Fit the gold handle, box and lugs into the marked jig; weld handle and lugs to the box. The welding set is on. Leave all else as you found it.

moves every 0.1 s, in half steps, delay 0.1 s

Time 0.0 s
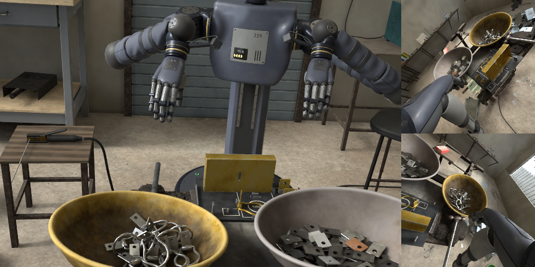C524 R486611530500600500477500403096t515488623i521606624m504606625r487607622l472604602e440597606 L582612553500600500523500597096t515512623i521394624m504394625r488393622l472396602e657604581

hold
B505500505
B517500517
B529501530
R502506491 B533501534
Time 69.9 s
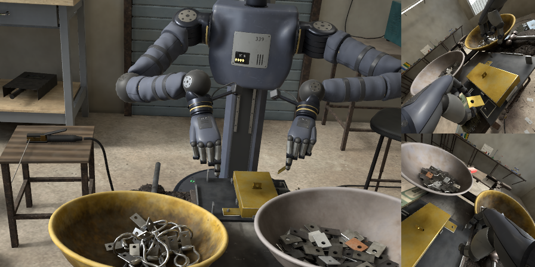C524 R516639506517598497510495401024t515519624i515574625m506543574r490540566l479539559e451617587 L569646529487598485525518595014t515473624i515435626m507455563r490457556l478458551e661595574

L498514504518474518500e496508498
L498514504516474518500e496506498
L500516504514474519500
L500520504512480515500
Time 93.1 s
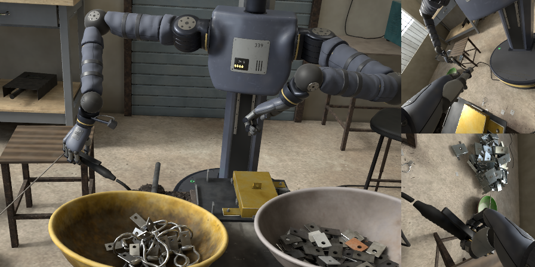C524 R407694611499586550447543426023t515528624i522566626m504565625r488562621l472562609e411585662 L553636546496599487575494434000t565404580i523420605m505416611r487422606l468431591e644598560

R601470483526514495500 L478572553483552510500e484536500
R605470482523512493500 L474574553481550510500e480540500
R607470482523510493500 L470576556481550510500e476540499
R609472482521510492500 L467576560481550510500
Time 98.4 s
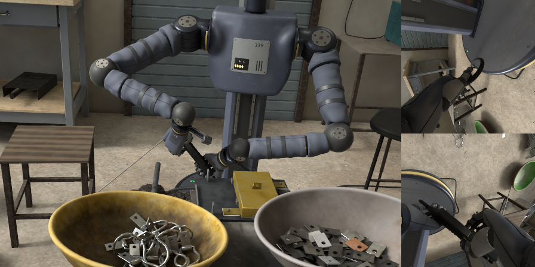C524 R496672604531541586443580482023t516527624i520567625m504565625r488562621l473562609e427613605 L509705596430570485498477403000t565404578i522446581m505443588r488445587l469441585e616644574

Li500501497m500502496l501503497
Li500501497r501502497l500503497
Lr501502497
Li500501497m500502497
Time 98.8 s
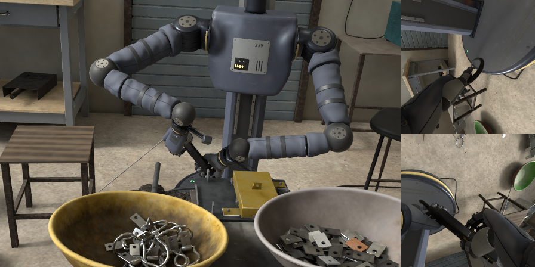C524 R496672604531541586443580482023t516527624i520567625m504565625r488561621l473562609e427613605 L509705596430570485498477403000t565404578i522447580m505444587r487447586l470444583e615644574

Li500501497
Lr500502497
Li500501497m500502497
Li500501497
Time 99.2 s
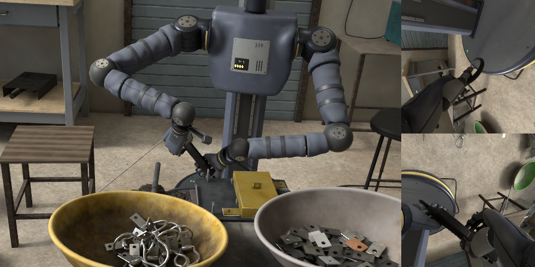C524 R496672604531541586443580482023t516527624i520567625m504565625r488561621l473562609e427613605 L509705596431570485498477403000t565404578i522448579m505444587r488448585l470444583e615644574

Lr500502497
Li500501497
hold
Li500501497r500502497
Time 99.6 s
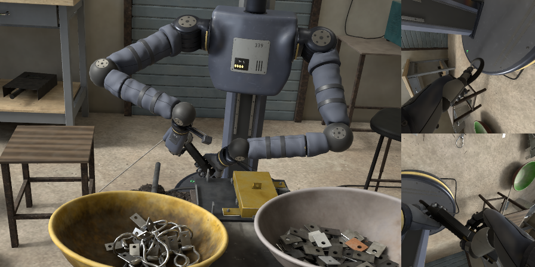C524 R496672604531541586443580482023t516527624i520567625m504565625r488561621l473562609e427613605 L509705596431570485498477403000t565404578i522449578m505444587r488450584l470444583e615644574

hold
Ri500477492r500499500 Li500501497
hold
Li500501497r500501497
R498502502502500498500t495529489i500479493
R500502502504496500500t495514496i501490498m500498500r500499500 Li500501497
R500500500508494501500t500499500i500501500m500501500r500501500 Lr500501497
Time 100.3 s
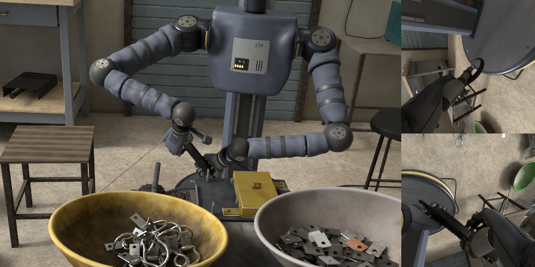C524 R496672604530541586443580482024t516527624i520567625m504565625r488562621l473562609e427613605 L509705596431571485498477403000t565404578i522451577m505444587r488451583l470444583e615644574

R502502498516488502500t500499500i500502500m500502500r500502500l500502500 Li500501497
R504504498525482505500t499498500i499503500m500503500r500503500l500504500e535500454 L502496500503498506500m500502497r500501497
R504506498529478507500t499498499i500504500m500504500r500504500l500505500e547486436 Li500501497m500502497r500501497
R504504498531476509500t499492499i500509500m500509500r500511500l500512500e557482431 Li500501497r500501497l500501499
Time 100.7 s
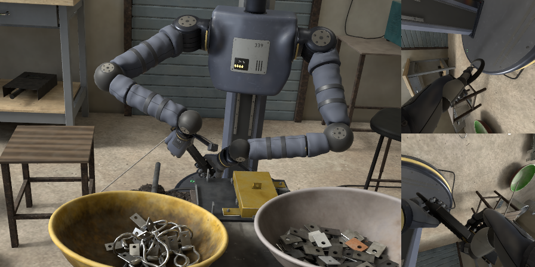C524 R497672604519529594442580487031t516522625i520569625m504568625r488564621l473565609e432614599 L509705596430570484499477403000t565403578i522452575m505445586r488453582l470444582e616644574

R504504498527478509500t499487499i501513500m500513500r500515501l500515500e556484439 Lm500502497r500501497
R504504498521482508500t499488500i501509500r500512500l500513500e549486452 Li500501497r500501497
R502502498513488505500t500492500m500506500r500508500l500507500e533486468 Lm500502497r500501497l500501499
Rt500500501l499505500 Li500501497m500502497r500501497
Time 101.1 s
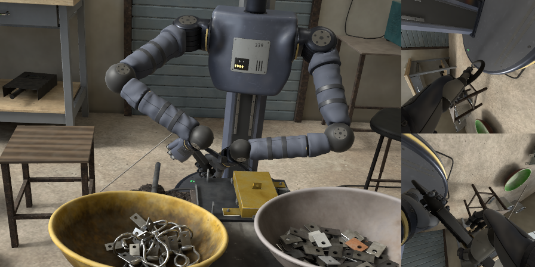C524 R497672604503512599439579493057t515509624i521581625m504581625r488579622l473581609e443610586 L509705596429569485499478403000t565403578i522454573m505447586r488455580l470445581e616644574

R501498494t500503500e511486487 Li500500497r500501497
R505494487500500500500t500504500e512480485 Li500500497m500502496r500501497l501501499
R507490475t500503500e518474480 Li500500497r500501497
R508486465e523468475
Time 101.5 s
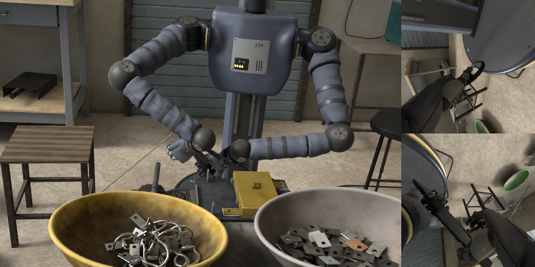C524 R497671601502510599438579493056t515511624i521582625m504582625r488582621l472584609e447606582 L509705596429569485499478402000t565403578i522455570m505449584r488457579l471446580e616644574

R507476459496504498500t500502500e516454478 Li500500497r500501497l500501499
R507464457490508497500t500502500e499454490 Lm500501496
R505456459483512496500t500501500e484456502 Li500500497m500501496r500501497l500501499
R506452463481516494500 L500498500m500501496l500501499
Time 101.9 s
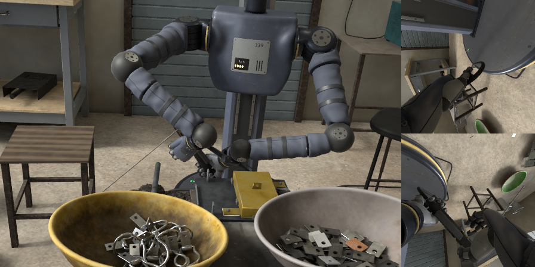C524 R499666593506515599439579491055t515512624i521582625m504582625r488582621l472584609e449599579 L509705596429569485499478402000t565403578i522456569m505450584r489458578l471447580e616644574

R505458471483514494500t500499500 Li501500497m500501496r500501497
R502470482487510495500 Lm500501496l500501499
R501484490494506497500 Li500500497m500501496r500501497
R502494496 Lm500501496l500501499
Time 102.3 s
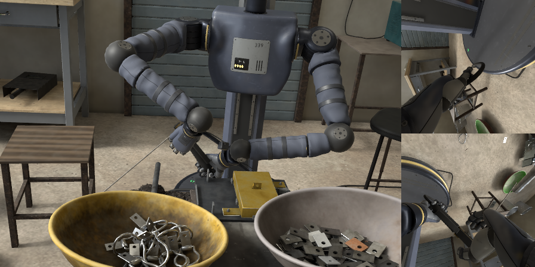C524 R500658587516526595442580488055t515512624i521582625m504582625r488582621l472584609e444591582 L509705596429569485499478403000t565403578i523456567m505451583r489459576l471448579e616644574

Li500500497m500501496r500501497
Lm500501496l500501499
Li500500497m500501496r500501497
R500492498498502500500 Lm500501496l500501499
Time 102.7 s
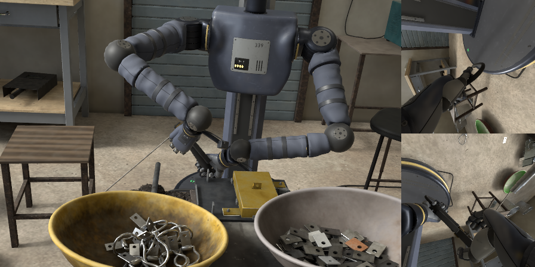C524 R500658587516526595442580488055t515512624i521582625m504582625r488582621l472584609e444591581 L509705596429569485499478403000t565403578i522456566m505452583r489460576l471449578e616644574

R501482494494504499500 Li500500497r500501497
R503466488490508497500 L504498500500502500500m500501496l500501499
R504452481485510494500 L508496501r500501497
R505444473481508492500 L520494502502506498500i500500497m500501496
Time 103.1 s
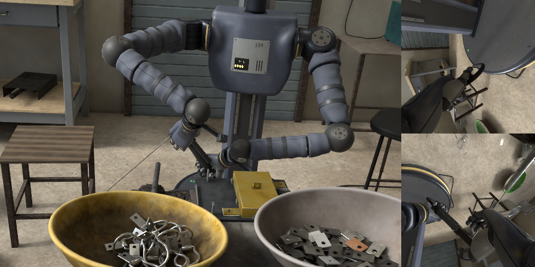C524 R501653585521531593442580486055t515512624i521582625m504582625r488582621l472584609e442588583 L510705596429569485498478403000t565403578i522457565m505453582r489461575l471450578e616644574

R508440467477506489500 L535490504503510494500r500501497l500501499
R512448462472500485500 L553486504505514489500
R514458460470492483500 L569482506509520487500m500501496r500500497
R513470458470482481500e497472506 L583474505511522487500r500500496l501501499
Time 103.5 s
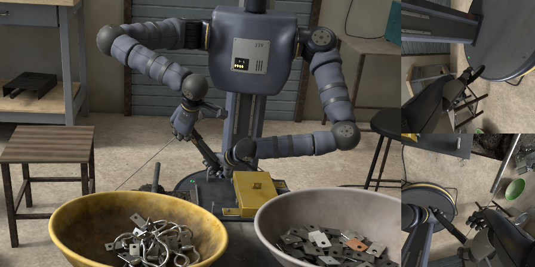C524 R503642577526546585450582472055t515512624i521582625m504582625r488582621l472584609e437581587 L518703597432573493490481402000t565403578i522457565m505453582r489462574l470451578e620642573

R515482456468476482500e498478504 L589466506511524487500
R515488454468474482500 L591460506511524487500m500501496
R515488452468474482500 L591454506511522489500r500500497l500501499e551454488
R510488450468472484500 L587448502509520491500e553452492
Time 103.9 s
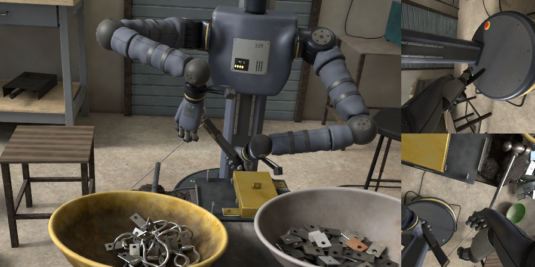C524 R506639567519561577468578446055t515512624i521582625m504582625r488582621l472584609e437577587 L537696599439579509472490404000t565403578i522457564m505454582r489462573l471452577e631635570

R508488449468472486500 L584442496509518493500m500501495e554454498
R506492445468472486500 L580436493509514495500r500500497l500501498e557452504
R505492441466472484500 L576430491510512497500e555452508
R503494439466472486500 L569426490510510499500e554452512
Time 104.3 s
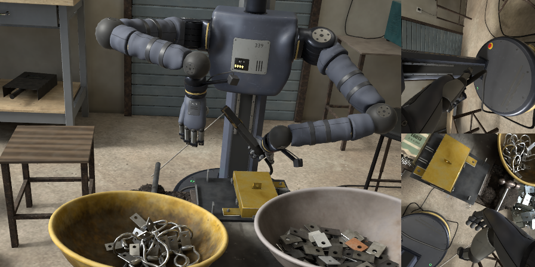C524 R507637555512576563491564424055t515512624i521582625m504582625r488582621l472584609e436576588 L555683599443580521462497407000t565404579i522457564m505455581r489463573l471452577e644625570

R501496437466472486500 L565424487510508501500r500500496e550452514
R499498436464474488500 L562422483510506501500e552450518
R497500434464474488500 L560418481510502501500e549450523
R499502434464474488500 L556416480510500501500i500500497e547450525
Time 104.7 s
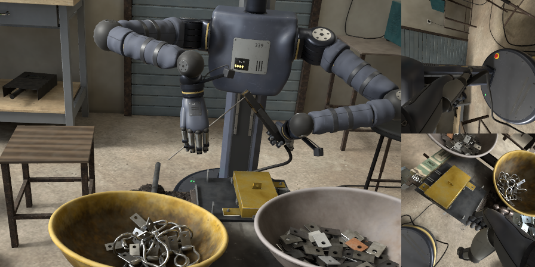C524 R507637540509589544513543411055t515512624i521582625m504582625r488582621l472584609e435578589 L569667596443577528459502409000t565404579i522457564m505455581r489463573l471453577e656614574

R498502432464474488500 L554416478508498501500r499500496e543450527
R498504432463476490500 L552414476508494499500e542454531
R500506432461476490500 L550412476508490497500e538456534
R502506433461478492500 L548412476507486493500e536454534
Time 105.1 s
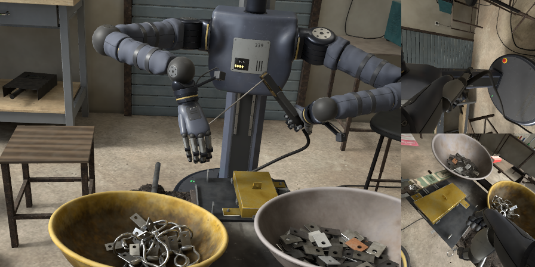C524 R507638524510597521534516407055t515512624i521582625m504582625r488582621l472585609e433582590 L580649591441575530463507408000t565404579i522457564m505455581r489464572l471453577e667603581

R505506435459480493500 L548414476507482491500l500501499e532456537
R509506441457482495500 L546418479507478487500r500500496e528458537
R510506445457482495500 L542422479506476485500
R512506448457484497500 L536428482504474483500i500500497l500501498
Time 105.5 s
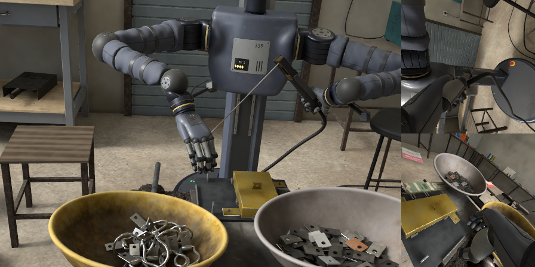C524 R508639510513599492548487413055t515512624i521582625m504582625r488582621l472585609e433588591 L590632586441578523478512403000t565404579i522457564m505455581r489464572l471453577e675594590

R515506452458488499500 L532434484504472479500
R516502460462490498500 L529442489503472477500
R511502469468492500500 L525448491503472477500r500500496
R508502479476496501500 L519456494503474477500
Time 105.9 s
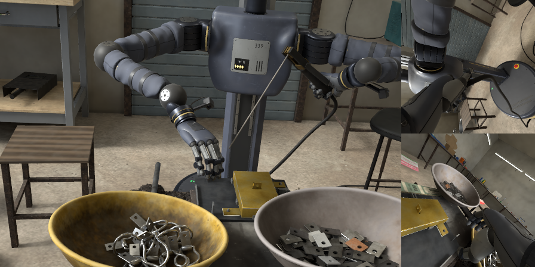C524 R511640499516593466555463426055t515512624i521582625m504582625r488582621l472585609e434594590 L596620582448584512501515401000t565404579i522458563m505455581r489464572l471454576e679589597

R507500487484498500500 L515464494504478479500t498499500i500499497m500500495
R503500494490498501500 L512474497502484486500t497499500
R502500498496500500500 L510480497503490490500t496498500
L506484499503496492500t496498499
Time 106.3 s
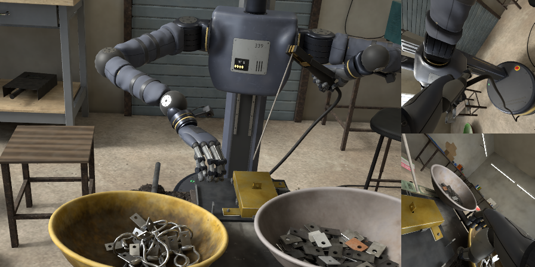C524 R512640495516588456557456431055t515512624i521582625m504582625r488582621l472585609e435599590 L599614581455589505518514403000t562403579i522458563m505455581r489464572l471454576e681586601

Lt496498499
hold
Lt496499499
hold
L502500502t497499500
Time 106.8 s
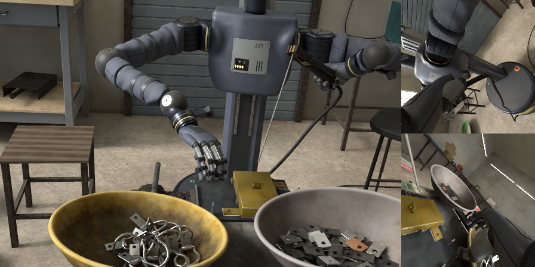C524 R512640495516588456557455431055t515512624i521582625m504582625r488582621l472585609e435600590 L599613581457590504520514403000t556401578i522458563m505456581r489464572l471454576e681586602

L504508504
L507518505504502496500
L507528505506502495500t501501500m500500495
L504530502t504502501
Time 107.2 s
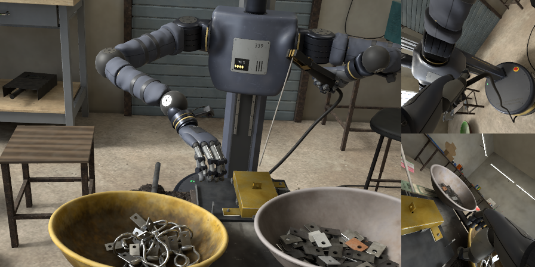C524 R512640495516588456557455431055t515512624i521582625m504582625r488582621l472585609e435600590 L600617582458590505520514403000t556400578i522458563m505456581r489464572l471454576e681586603

L502526498t507503501
L499518494t509504502
L497514490
L497508490502500498500m500500495
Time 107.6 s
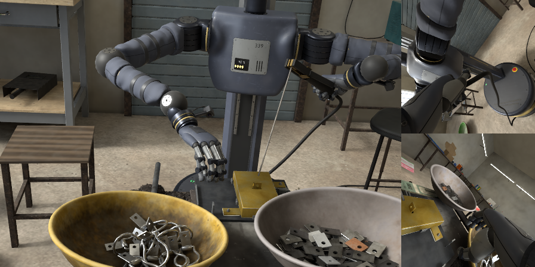C524 R512640495516588456557455431055t515512624i521582625m504582625r488582621l472585609e435600590 L600622581458591506520516403000t561402579i522458562m505456581r489465572l471454576e681587603

L497504492
hold
L500498500r500500496
hold
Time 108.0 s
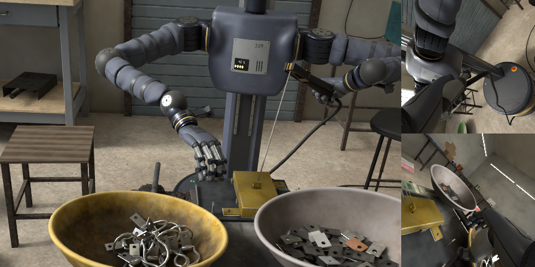C524 R512640495516588456557455431055t515512624i521582625m504582625r488582621l472585609e435600590 L600624580459591506521516403000t562403580i522458562m505456581r489465571l471454576e681588601

hold
L496504496
L493512493
L493512489
L497508488
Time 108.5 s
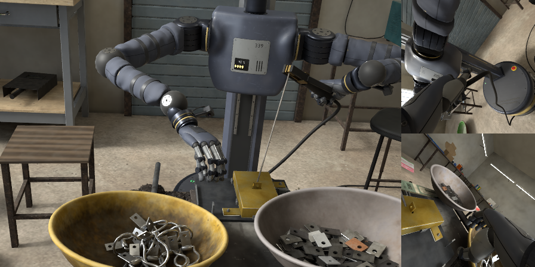C524 R512640495516588456557455431055t515512624i521582625m504582625r488582621l472585609e435600590 L599626579459591506521516403000t562403580i522458562m505456581r489465571l471454576e680589600

L499504490
L501502490
L501500492
L500498496
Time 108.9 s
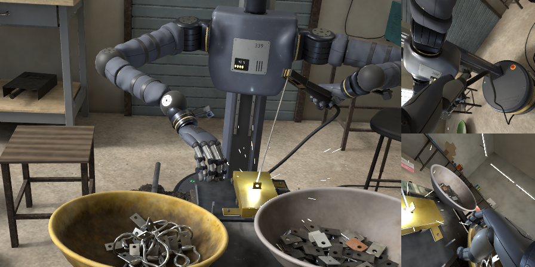C524 R512640496516588456557455431055t515512624i521582625m504582625r488582621l472585609e435600590 L598628576459591506521516403000t562403580i522458562m505456581r489465571l471454576e679590598

L500498498
hold
L502498500
hold
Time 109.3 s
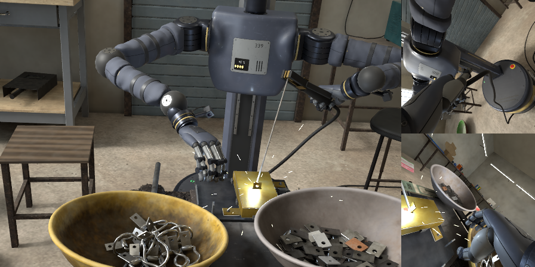C524 R512640495516588456557455431055t515512624i521582625m504582625r488582621l472585609e435600590 L598629575459591506521516403000t562403580i522458562m505456581r489465571l471454576e679590597

L502498500
hold
L500498500
L500498500
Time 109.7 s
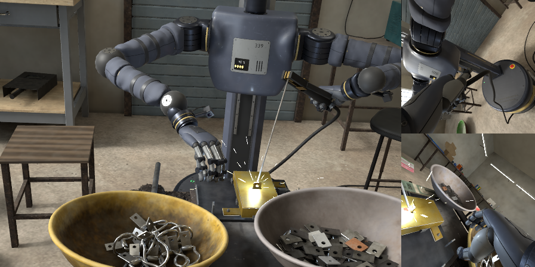C524 R512640495516588456557455431055t515512624i521582625m504582625r488582621l472585609e435600590 L598629575459591506521516403000t562403580i522458562m505456581r489465571l471454576e679590597

hold
L502498498
hold
hold
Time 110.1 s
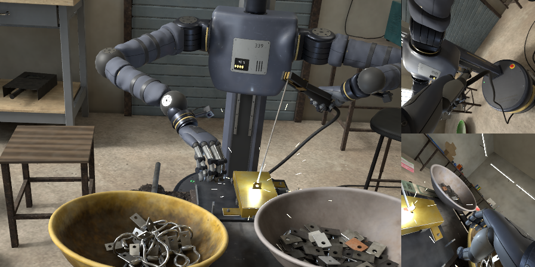C524 R512640496516588456557455431055t515512624i521582625m504582625r488582621l472585609e435600590 L598629575459591506521516403000t562403580i522458562m505456581r489465571l471454576e679590597

L500498500
hold
L502498500
L502498500
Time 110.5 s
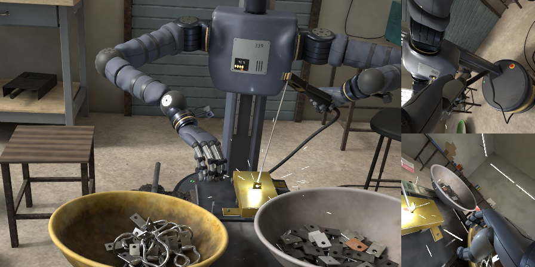C524 R512640495516588456557455431055t515512624i521582625m504582625r488582621l472585609e435600590 L598630575459591506521516403000t562403580i522458562m505456581r489465571l471454576e679590597

L502498500
L500498500
L500498500
L500498500
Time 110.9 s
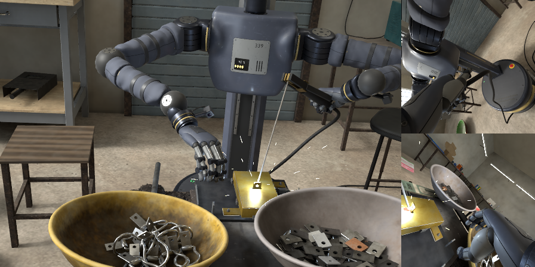C524 R512640495516588456557455431055t515512624i521582625m504582625r488582621l472585609e435600590 L598630574459591506521516403000t562403580i522458562m505456581r489465571l471454576e679590596

L502498498
L502498498
L502498500
L500498500
